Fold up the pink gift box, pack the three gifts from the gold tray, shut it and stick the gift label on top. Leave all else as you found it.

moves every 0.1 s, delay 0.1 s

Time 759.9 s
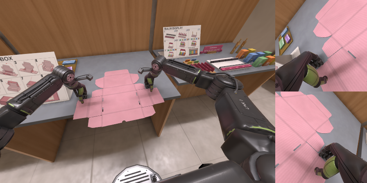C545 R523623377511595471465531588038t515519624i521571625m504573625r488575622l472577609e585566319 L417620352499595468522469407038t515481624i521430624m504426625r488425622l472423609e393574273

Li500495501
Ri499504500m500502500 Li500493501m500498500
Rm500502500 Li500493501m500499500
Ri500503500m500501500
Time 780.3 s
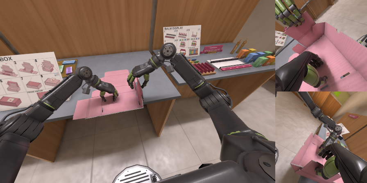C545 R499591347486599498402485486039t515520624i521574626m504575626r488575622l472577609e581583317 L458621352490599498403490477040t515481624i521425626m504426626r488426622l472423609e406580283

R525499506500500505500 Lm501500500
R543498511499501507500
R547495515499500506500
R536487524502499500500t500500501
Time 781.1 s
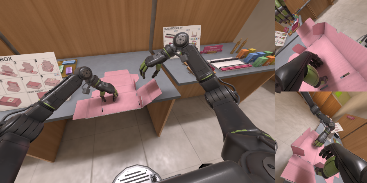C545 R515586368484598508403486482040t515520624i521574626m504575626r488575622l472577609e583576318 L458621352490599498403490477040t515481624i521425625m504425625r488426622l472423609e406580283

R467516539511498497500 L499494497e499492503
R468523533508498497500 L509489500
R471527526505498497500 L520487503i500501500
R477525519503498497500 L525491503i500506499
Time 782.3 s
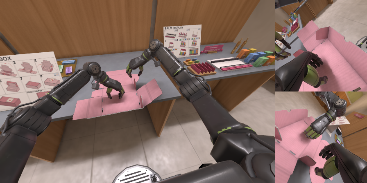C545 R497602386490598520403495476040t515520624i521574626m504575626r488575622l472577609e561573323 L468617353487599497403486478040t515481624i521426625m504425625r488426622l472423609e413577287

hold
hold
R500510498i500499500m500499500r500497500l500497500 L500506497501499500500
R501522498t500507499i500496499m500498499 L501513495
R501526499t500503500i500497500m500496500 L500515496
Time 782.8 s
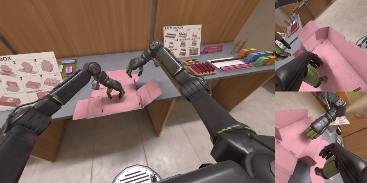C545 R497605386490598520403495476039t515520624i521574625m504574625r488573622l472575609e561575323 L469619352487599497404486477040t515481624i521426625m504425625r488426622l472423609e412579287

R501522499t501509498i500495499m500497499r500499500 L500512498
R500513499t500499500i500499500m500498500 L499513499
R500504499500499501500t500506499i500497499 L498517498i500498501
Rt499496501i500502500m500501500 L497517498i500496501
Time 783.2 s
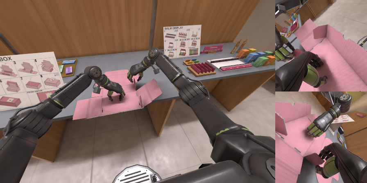C545 R498613386490598520403495476030t516526623i521570625m504571625r488572622l472574609e561579322 L469621353488599498403488477037t515481624i521429624m504428624r488426622l472423609e412580287

R499500500500500500500t500503500i500499500m500499500 Li500494502m500496501
Rt500496501i500502501m500500501 Li500493502m500495502
Li500491503m500494502
Li500490503m500493502
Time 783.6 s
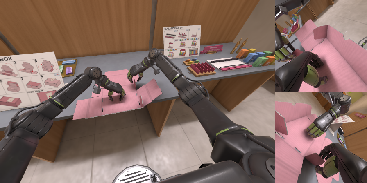C545 R498613386489597520403494476032t515523624i521571625m504571626r488572622l472574609e561579323 L470621353490599498403490477036t515481624i521431624m504428624r488426622l472423609e412581287

Li500489503
R499499501m500500499 Li500488503m500493503
Li500487503m500493503
Lm500493502
Li500486502m500493502
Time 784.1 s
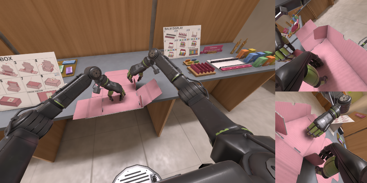C545 R497613387489597520403494476033t515523624i521571625m504571625r488572622l472574609e560578323 L470621353490599498403490477037t515481624i521430625m504427625r488426622l472423609e412580287

Li500485502
Li500485501
R500500501t500505500i500495500m500496500r500495500l500495500 Li500484501
R499501501 Li500483501m499493502
R499501501500500499500i500495500m500496500r500495500l500495500
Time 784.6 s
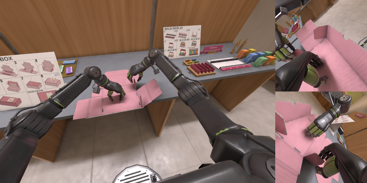C545 R497613387489597520403494476026t515526624i521567625m504568625r488568622l472570610e560578323 L469621353490599499403490477039t515481624i521429625m504425625r488426622l472423609e412580287

Rt500504500i500495500m500496500r500495500l500494500 Li499483501
R500499501t500504500i500495500m500496500r500495500l500494500 Li500482501
Rt500504500i500495500m500496500r500495500l501494500
Rt500504500i500494500m500496500r500495500l501494500 Li500482501m500495502
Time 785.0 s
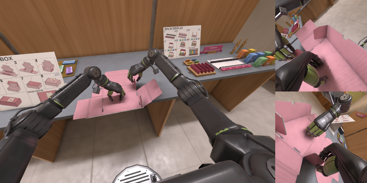C545 R497613387490598520403495476017t515531624i521562626m504564625r488562622l472563610e560578323 L469621353490599499403490478039t515481624i521428625m504425625r488426622l472423609e412580287

Rt500504500i500494500m500496500r500495500l500494500 Li500481501
Rt500504500i500494500m500496500r500495500l500494500
R501500500t500504500i500494500m500496500r500494500l500494500 Li500480501
R501499498501501501500t500504500i500494499m500496500r500494500l500495500e508501500
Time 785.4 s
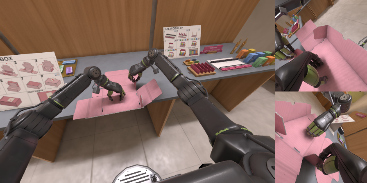C545 R497613387490598520403495476006t516536624i521555626m504559625r488556622l472556610e560578323 L469621353490599499403490478039t515481624i521428625m504425625r488426622l472423609e412580287

R501498495502501501500t499504500i500496499m500496500r500495500 Li500479501m499496502
R502496491503500501500t500501500i500499500m500496500
R503495488503499501500t500500499m500496500
R504495485505500501500m500495500 Li500478500
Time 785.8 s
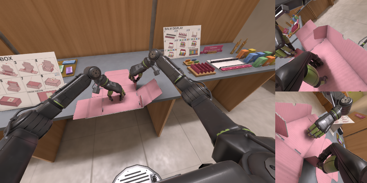C545 R498611383489596525403495476002t515536624i521553626m504553625r488552622l472553610e566581322 L469621353490599499403490478040t515481624i521428625m504425625r488426622l472423609e412580287

R504496481506500501500t501508498i499496498m500500499r500498499l500497500
R505498479506500502500t502515496i499493497m500500499 Li500477500m499497502
R505500478506500502500t502520494i499491496m500498498r500497499
R505504477506500501500t503517494i499490496
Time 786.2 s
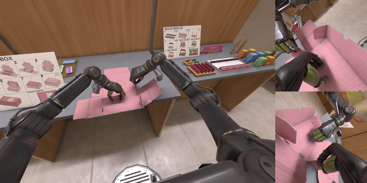C545 R500610376487593534403495476000t513539624i521552625m504553625r487551622l472550610e577586317 L469621353490599499403490478040t515481624i521427625m504424625r488426622l472423609e412580287

R505508476506499501500t504517494m500496498
R505512477505499501500m500497499 Li500477501m499498503
R504515479504500501500t507518493m500498499r501495498
R504517483504500501500t507518494
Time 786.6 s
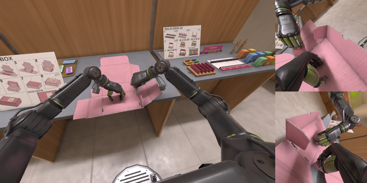C545 R501612367485588544403496475000t511538624i520551625m504552624r487551622l472550610e586592311 L469621353490600499403490478041t515481624i521425626m504425626r488426622l472423609e412581288

R503519487503500501500t508518493 Lm500498502
R502519491501500501500 Lm500498501
R502518496500500500500t509519493i500492497m500499500l500498499 L498519499498499505500i500482499
R502515499 Li500483499
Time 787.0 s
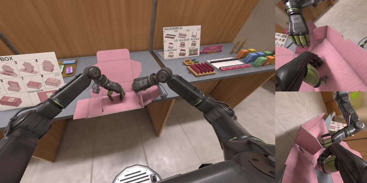C545 R502616363483585550404496474000t511538624i520551625m504552624r487551622l472551610e590595307 L469621354490599499403490477043t515481624i521422626m503424626r488426622l472423609e412581288

Li499484499
Li499485500m501499500
Rt509519494m500499500l498498499 Li499486500
Li499487500m501499500
R501512503t510527488i499487494m501497498r501494497
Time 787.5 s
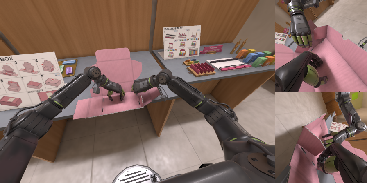C545 R502617362483585550404496474000t512538624i520551625m504552624r487551622l472551609e590595306 L469621354490599499403490477043t515481624i521422625m504425626r488426622l472423609e412581288

R501518502t511534482i499483492m501495497 Li500488501
R502521502t511535482r502494497 L498510500i500489501m501500500
R502519504i500482491 L498496500i500490501
R502515506t506533483m500494497r501495498l501498499 L495482499499498502500i501492501m500501500
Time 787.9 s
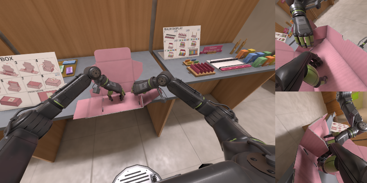C545 R502620361483585550404496473000t514540624i521552626m505552624r488551621l471551609e591597305 L469620353488599497403488477046t515481624i520416626m505424626r488426622l472423609e412580288

Rr501496498 L489471497501494498500i501500500e482488494
Ri498480490l502498500 L482473492502490494500i500510500
L476483487503487491500i500512499
L472491486503485490500i500509499
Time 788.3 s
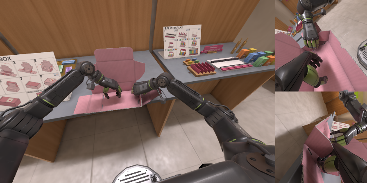C545 R502622361483586549404496474000t514541624i521552626m504552624r488551621l472550610e591597303 L462610349497600499407496464043t515481624i521421626m504425626r488426622l472423609e401578280

L471494487503485490500
L472494487503485490500
Rr500497499l500499499 L473495486503484489500i500501500
L473495487503485489500
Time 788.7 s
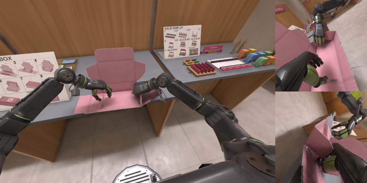C545 R502622361483586549403496474000t514541624i521553626m504552624r488551621l472550610e591597303 L450608344512599505419513443041t515481624i521425625m504425626r488426622l472423609e389582265

L473496489503485490500
L472497491502485490500
L471499493501485490500
L470501496501485489500
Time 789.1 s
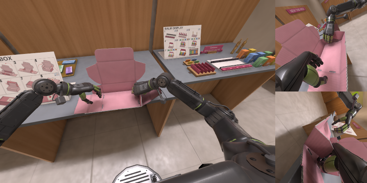C545 R502622361483586549403496474000t514541624i521553626m504552624r487551621l472550609e591597303 L440607341524596512434525429040t515481624i521426625m504425626r488426622l472423609e381584250

L469502499500484489500
L469503501500484490500
L469505503499485490500e493498480
L472507509500485490500
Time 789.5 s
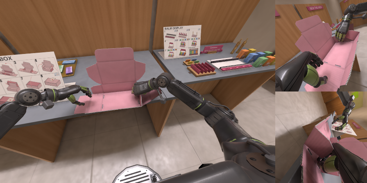C545 R502622361483586549403496474000t514541624i521553626m504552624r487551621l472550609e591597303 L425608341538590520461535415040t515481624i521426625m504425626r488426622l472423609e377584239

L476509518501484491500
L484511526502485493500
L492513532503487495500
L502512528503490498500
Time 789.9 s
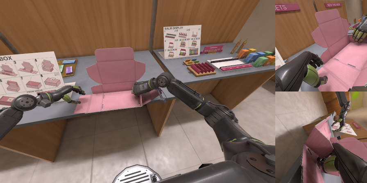C545 R502622361483586548403496474000t514541624i521553626m504552624r487551621l472550609e591597303 L417613352543585531484541410040t515481624i521426625m504425626r488426622l472423609e380588241

L513509518
L519506506501497501500
L520505495501497502500
Rt506532483i498478489l499499500 L519502484502496503500
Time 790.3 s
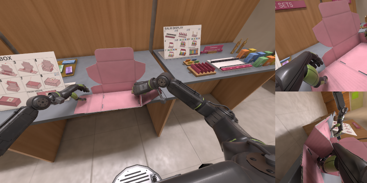C545 R502622361483586548403496474000t514541624i521553626m504552624r487551621l472550609e591597303 L423616356540585535490542410040t515481624i521426625m504425626r488426622l472423609e382591244

L519501474503494505500
L522499472503493507500
L527498475504492508500
L530498483504491508500
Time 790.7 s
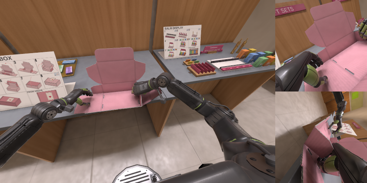C545 R502622361483586548403496474000t513541624i520553626m504552624r487551621l471550609e591597304 L433617346528586543496546411040t515481624i521426625m504425626r488426622l472423609e383597235

L533498491504490508500
L534498499504490508500
L534499506503490508500
L531499513503490508500
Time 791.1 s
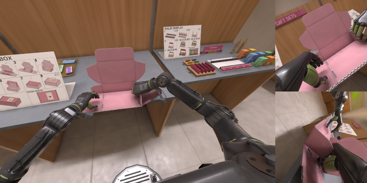C545 R502622361483586548403496474000t513541624i520553626m504552624r487551621l471550609e591597304 L444616345514585550503551414040t515481624i521426625m504425626r488426622l472423609e398612240

L527498520504490508500
L520499522503491508500
L513499521502493506500
L507499515502495504500
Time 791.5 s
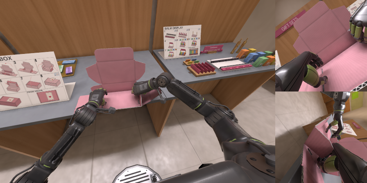C545 R502622361483586548403496474000t513541624i520553626m504552624r487551621l471550609e591597303 L454616353497584554509555417040t515481624i521426625m504425626r488426622l472423609e413618251

hold
L500499500
hold
Rl501499500
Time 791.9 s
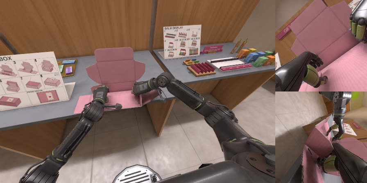C545 R502622361483586548403496474000t513541624i520553626m504552624r487551621l471550609e591597303 L455615356493583556511556418040t515481624i521426625m504425626r488426622l472423609e416619253

R501507500 L497499493499502499500
R501512500 L492500481498506496500
R501513500 L488496475496508495500
L488487476493508496500e468483490
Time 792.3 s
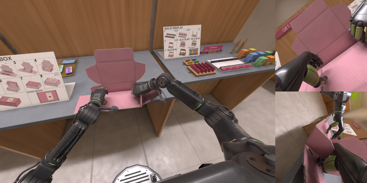C545 R502623362483586549404495474000t513541623i520553626m504552623r487551621l471551610e591597304 L452614349502585552506552415040t515481624i521426625m504425626r488426622l472423609e409617248

L490475481490507499500e471475507
L492465487486506503500
R501510501 L492465484486508505500
L488474475489513505500
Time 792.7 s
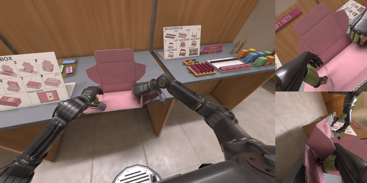C545 R502623361482586549404495474000t513541623i520553626m504552623r487551621l471551610e591597303 L448602340503593536493536407040t515481624i521426625m504425626r488426622l472423609e398606253

Ri499480490r501496498l501498499 L485487465491516503500
L485496460494517501500
L491507459496516500500
L499520460497513500500
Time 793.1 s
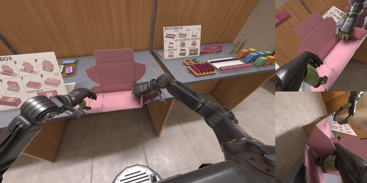C545 R502623362483585549404495474000t514540624i521552626m504552623r488551621l472550609e591598303 L443603323508596527470528409040t515481624i521426625m504425626r488426622l472423609e385597241

L503526473499509500500
L501527494500505499500
L498523512498505499500
L496516522497508500500
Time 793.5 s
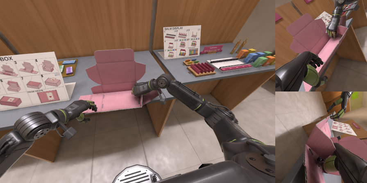C545 R502623362483585549403495474000t514541624i521553626m504552623r488551621l472550609e591598303 L443613321511596524461526412040t515481624i521426625m504425626r488426622l472423609e383597231

L497508525497512499500
L499503524496515498500
L502500522495516498500
L505499519495517498500
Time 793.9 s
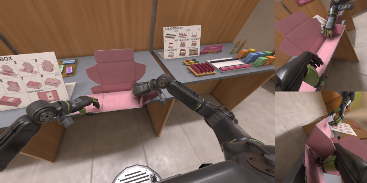C545 R502623362483585549403495474000t514541624i521553626m504552623r488551621l472550609e591598303 L443615331517597514442522421041t515482624i521426625m504425626r488426622l472423609e384596241

L508500517496517498500
L511500516496517498500
R501510500 L514500514495517497500t500498500
L516500511495518497500
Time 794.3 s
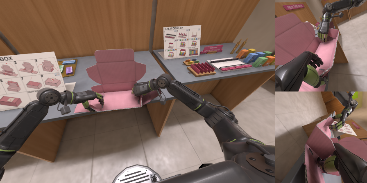C545 R502623362483585549403495474000t514541624i521553626m504552623r488551621l472550609e591598303 L449615336523597502424519438041t515482625i521426625m504425626r488426622l472423609e389596254

L518500508496517497500
Rr500497499 L519499506497517497500t500497500
L520499502496517496500
L522500499496517496500t501494499
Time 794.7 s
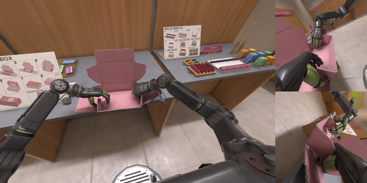C545 R502623362483585549403495474000t514541624i521553626m504552623r487551621l472550609e591598303 L457615337527596489411520458044t514484625i521426625m504425626r488426622l472423609e397595266

L523500494495516496500
L523500489494512497500t501493499
L521501485494507498500
L515501484496503499500t502496500
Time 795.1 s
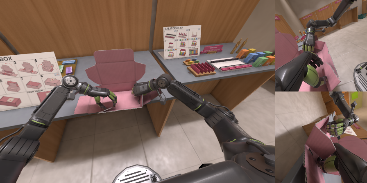C545 R502623361482585549404495474000t514540624i521552625m504552623r487551621l472550610e591598303 L465615333528594478407521471038t513479624i521426625m504425626r488426622l472423609e403595271

L509500487497501499500
L504500493t503499500
Lt504500500
Lt504501500
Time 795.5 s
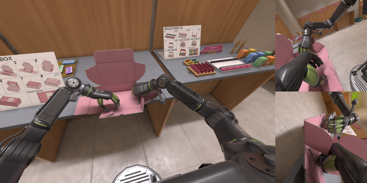C545 R502623361482585549404495474000t514540624i521552625m504552623r487551621l472551610e591598303 L467615330528593476407521471037t515477624i521426625m504425626r488426622l472423609e403596270

Lt503502501
L496500506501499500500
L489499516504499501500t502503501
L484491521506499502500
